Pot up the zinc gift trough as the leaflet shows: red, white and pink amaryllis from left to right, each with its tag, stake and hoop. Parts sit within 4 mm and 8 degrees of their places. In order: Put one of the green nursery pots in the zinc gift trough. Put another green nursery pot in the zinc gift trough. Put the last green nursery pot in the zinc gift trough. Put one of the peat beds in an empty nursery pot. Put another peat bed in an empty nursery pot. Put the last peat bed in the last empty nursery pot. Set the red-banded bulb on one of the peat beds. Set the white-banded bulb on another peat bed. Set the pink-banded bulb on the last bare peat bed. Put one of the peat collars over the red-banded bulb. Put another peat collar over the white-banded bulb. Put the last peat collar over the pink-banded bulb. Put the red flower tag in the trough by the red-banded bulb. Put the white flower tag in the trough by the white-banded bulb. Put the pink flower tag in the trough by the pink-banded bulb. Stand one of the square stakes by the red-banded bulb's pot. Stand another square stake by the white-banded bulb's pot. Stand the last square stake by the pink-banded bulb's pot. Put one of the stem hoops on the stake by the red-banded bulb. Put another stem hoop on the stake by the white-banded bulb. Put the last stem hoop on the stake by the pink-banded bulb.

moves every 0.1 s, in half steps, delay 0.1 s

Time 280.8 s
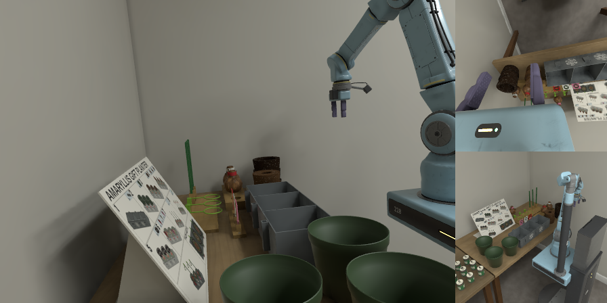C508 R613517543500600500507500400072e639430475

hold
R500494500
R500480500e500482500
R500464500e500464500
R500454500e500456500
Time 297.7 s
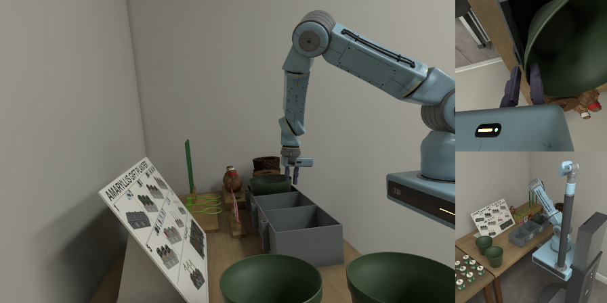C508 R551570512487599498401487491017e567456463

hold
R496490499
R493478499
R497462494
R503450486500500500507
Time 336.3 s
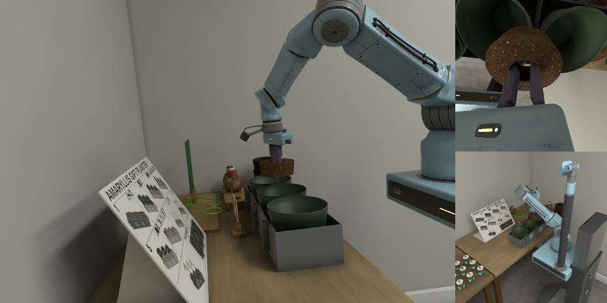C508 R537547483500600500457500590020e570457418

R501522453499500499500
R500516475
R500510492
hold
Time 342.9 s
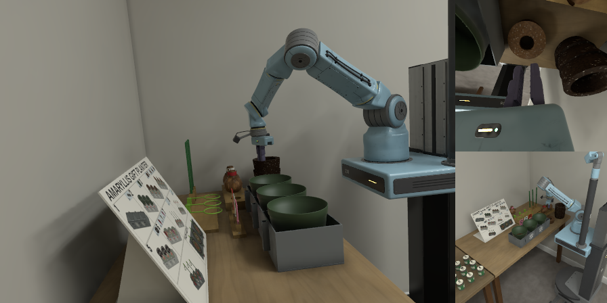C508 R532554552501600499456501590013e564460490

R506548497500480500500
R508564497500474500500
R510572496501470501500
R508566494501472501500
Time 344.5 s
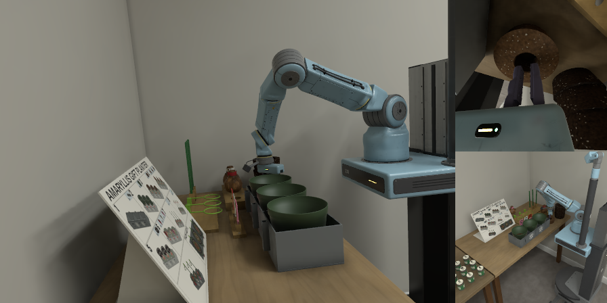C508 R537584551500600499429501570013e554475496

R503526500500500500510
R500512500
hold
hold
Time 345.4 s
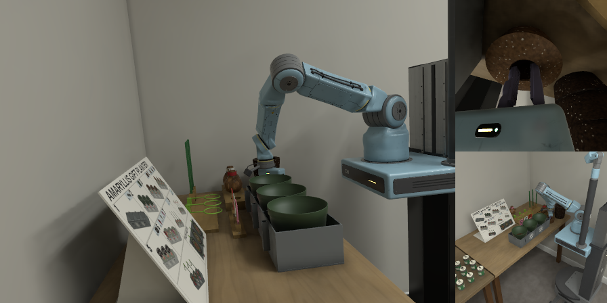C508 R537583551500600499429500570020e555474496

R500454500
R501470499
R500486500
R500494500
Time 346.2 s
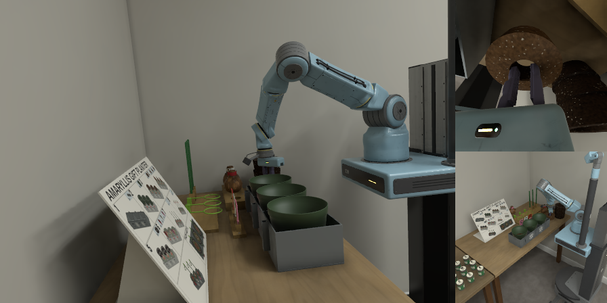C508 R537574551500600499429501570020e558468495

R500460500500506500500
R500442500500508500500
R500422497500512500500
R500408494500514500500
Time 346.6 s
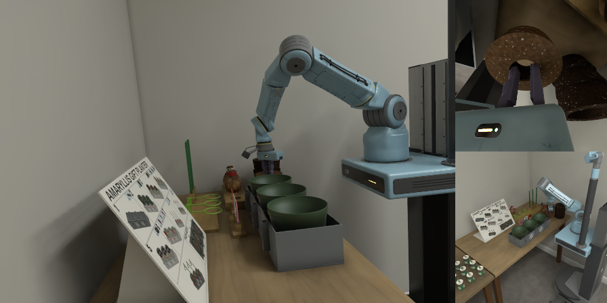C508 R537564551500600499432500574020e564459493

R498404484500514500500e549450473
R498406473500514500500e553456465
R498424451500514500500
R495444434500512500500
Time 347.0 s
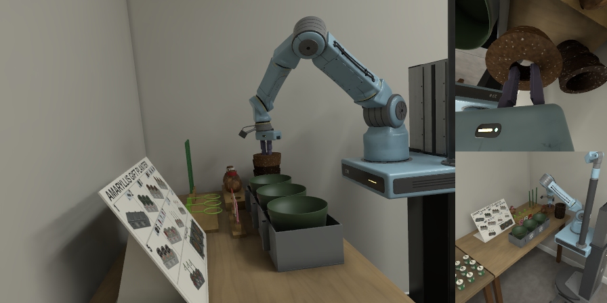C508 R537544546500600499441500581020e575450486

R493478418501512499500
R493508410500514497500
R495530405499514499500
R495538414499512501500
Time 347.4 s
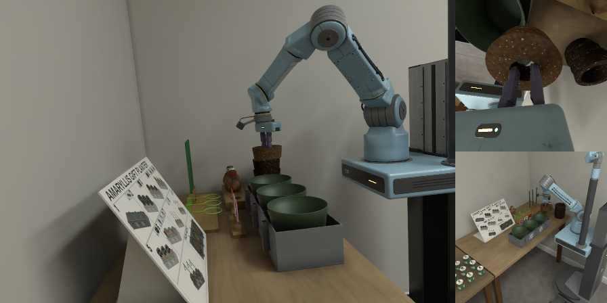C508 R535541528501600499449501586020e583452472

R496540429500510500500
R498538445500510500500
R498530467500508500500
R498520484
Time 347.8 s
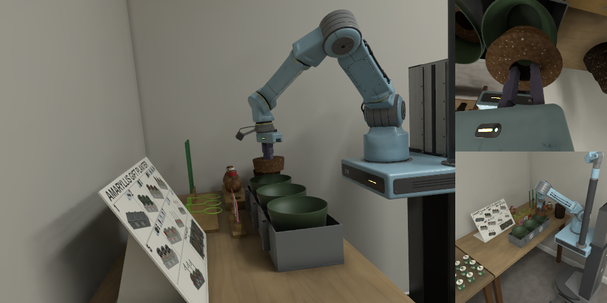C508 R535549514501600499457501590020e585459463

R498512493
hold
hold
hold
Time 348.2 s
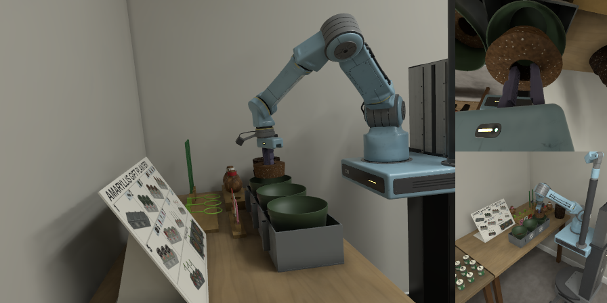C508 R534551512501600499457501590020e584460462

R500508503
R500520503497500500500
R500538500496500499500
R501554501494500497500e469534503
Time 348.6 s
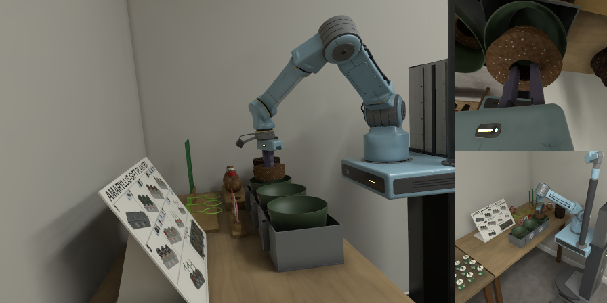C508 R534556512501600498457503590020e582463463

R501570501491500497500e459546505
R500578500490500496500e455552509
R501574499493500496500e461546512
R501560499494500497500e469536512
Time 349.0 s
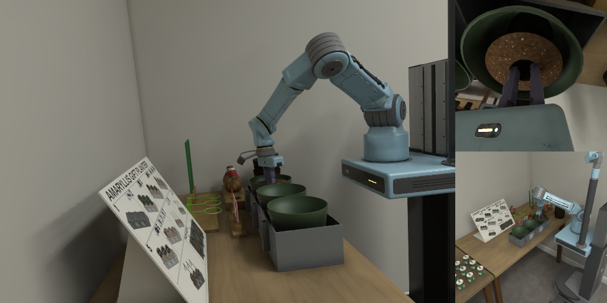C508 R535572512504600492458509590020e573473464

R500548500e477536503
R499542499e483534500
R499532499
R500522500
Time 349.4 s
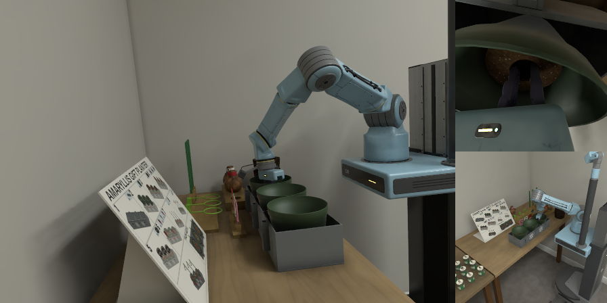C508 R534582512505599490458511590020e569480465

R501512501
hold
hold
R500498500500500500490
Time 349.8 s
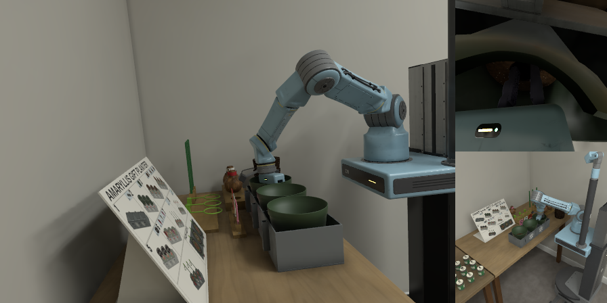C508 R535583512504599490458511590020e568481465

R500498500500500500490
hold
R500500500500500500503
hold
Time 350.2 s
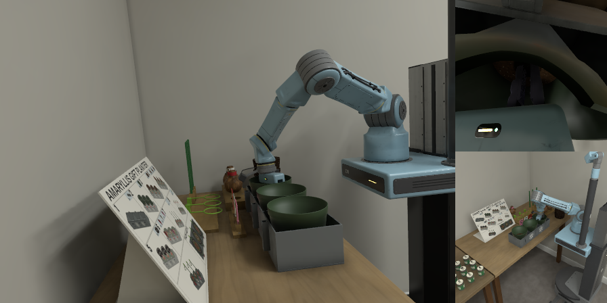C508 R535583512504599490458511590012e568481465

hold
R500492500
R500478500
R500458500501500501500
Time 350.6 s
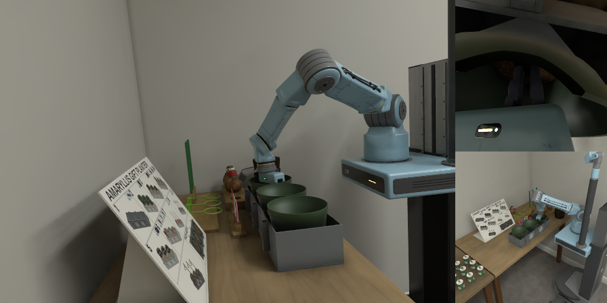C508 R535582512504599490458511590012e568481465

R500440500506500503500
R499424501510500504500
R497414506513500507537
R488422521510502504500
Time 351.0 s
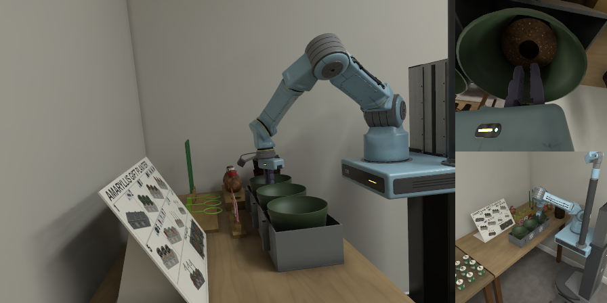C508 R534565513501600497457503590014e577468463

R478440540
R461458563e472486543
R454472578501500501500e455500554
R450484585e447506563
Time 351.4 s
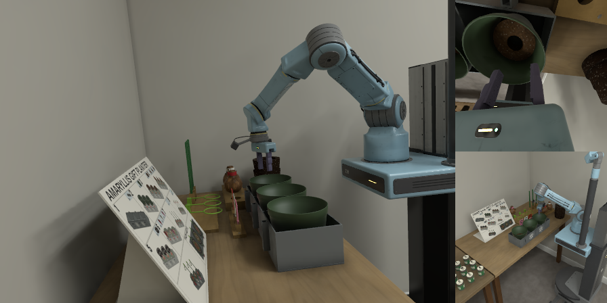C508 R527555525500600499458501591049e573465471

R446490590e443512570
R446496590e444518574
R446498590e447520577
R447498588e451524576
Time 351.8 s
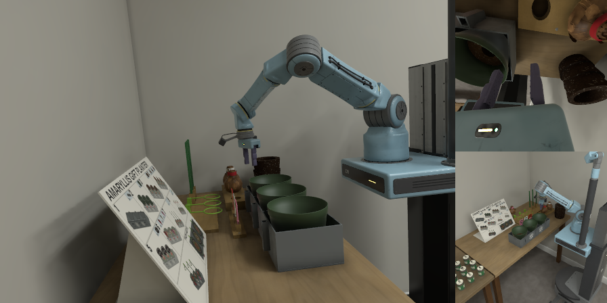C508 R515553545500600499458501591049e561468487

R447500588
R449504587
R452506584
R457510573
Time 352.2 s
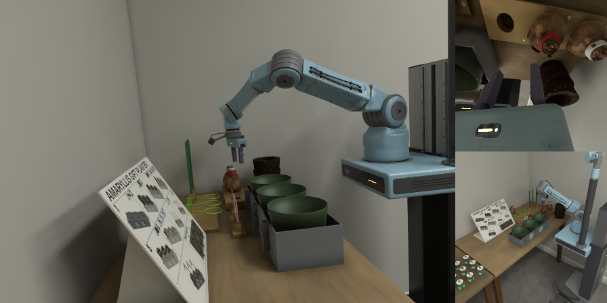C508 R504554564500600499458501591049e552474505

R468516556
R478516534
R488516521
hold
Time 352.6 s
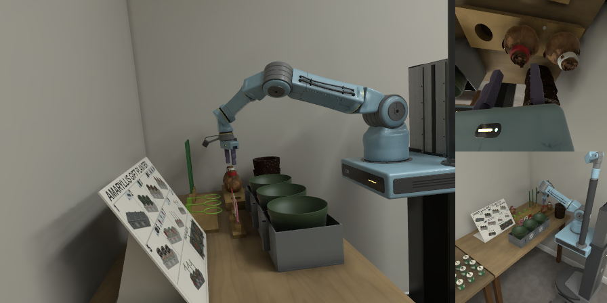C508 R499557573500600499458501591049e548480514

R499502501
hold
hold
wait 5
R501510499
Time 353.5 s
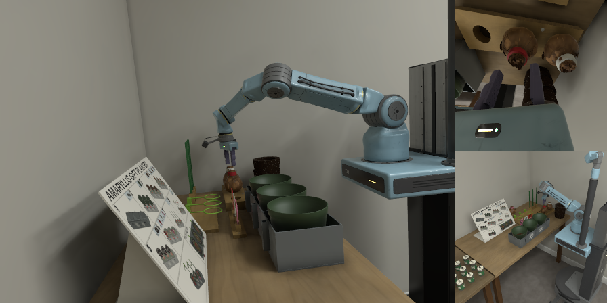C508 R499557573500600499458500591049e548480514

R503524497
R504540493501498499500
R504548493
R504540493
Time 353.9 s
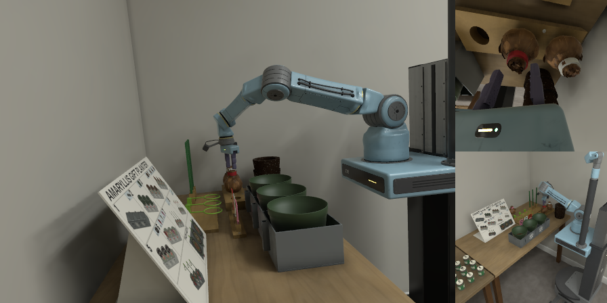C508 R499564572500600500457500590049e547484513

R504528496
R503514497
R501504499
hold
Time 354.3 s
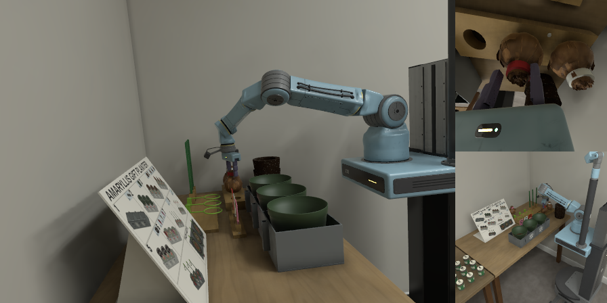C508 R500569572500600500457500590049e546486513

R499500499500500500480
R500500500
R500500500
hold
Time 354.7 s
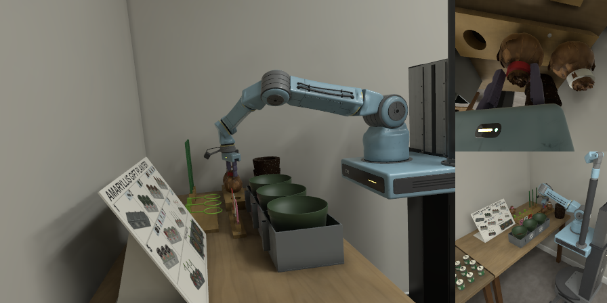C508 R500569571500600500457500590034e546486513

hold
hold
R500498500500500500494
R500494500
R500486500
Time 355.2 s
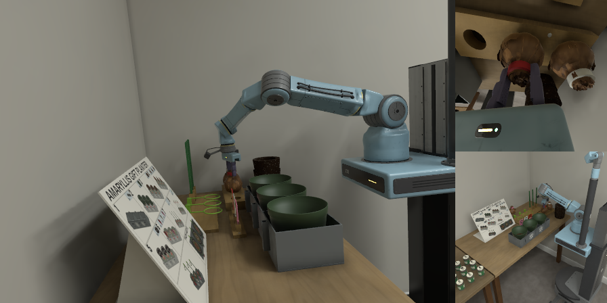C508 R500569571500600500457500590033e546486513

R500472500e504488496
R500460500e507482496
R500454500
R500456500
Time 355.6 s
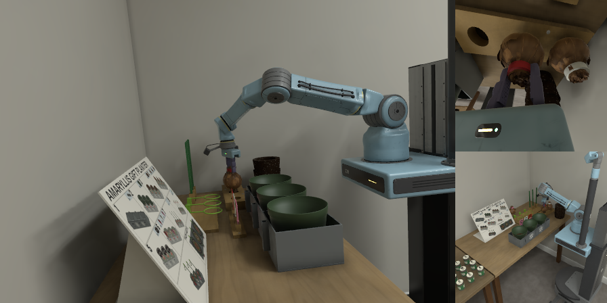C508 R500562571500600500457500590033e548482512

R500468500
R500480500
R500490500
hold
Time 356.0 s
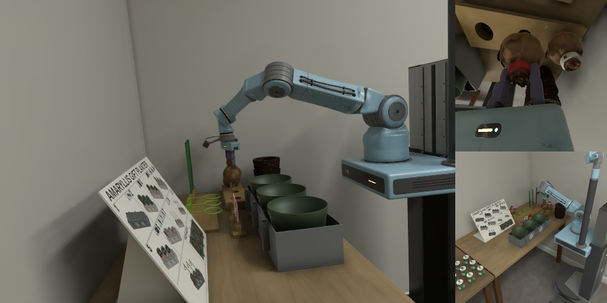C508 R500556571500600500457500590033e549479512

R500498500
hold
R500496500
R500488500
R500474497
R503452491
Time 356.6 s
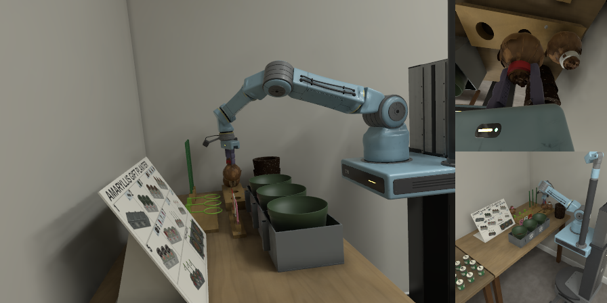C508 R500555571500600500457500590033e550477512

R505436483
R512422462
R519422440
R524434420
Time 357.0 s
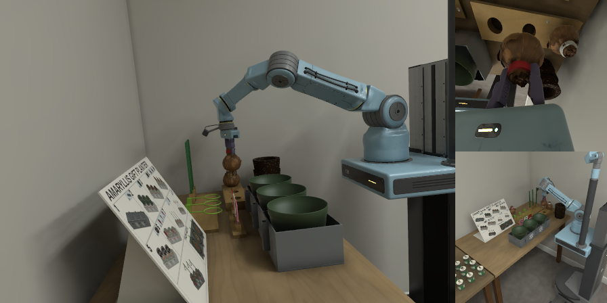C508 R502540565500600500457500590033e556466505

R529454408e544462423
R530470398
R533482395
R533492398
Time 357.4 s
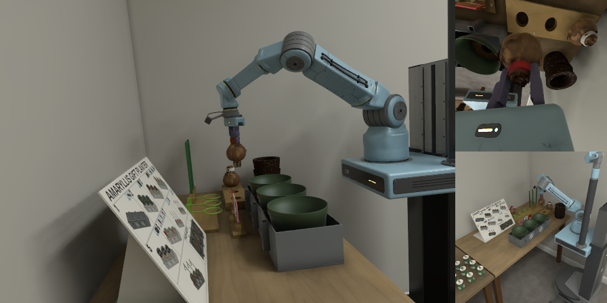C508 R507532547500600500457500590033e564460492

R533496395
R531498394
R531498394
R533498395
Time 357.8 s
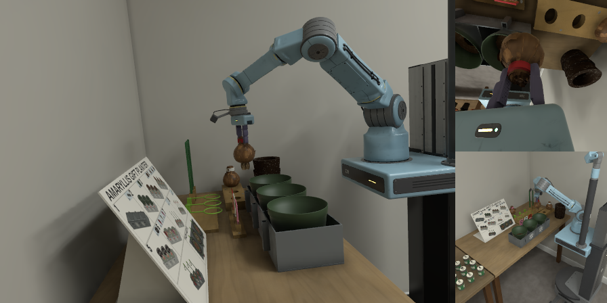C508 R515531522500600500457500590033e579456472

R533496395e559504434
R534496394
R533498392
R531498396
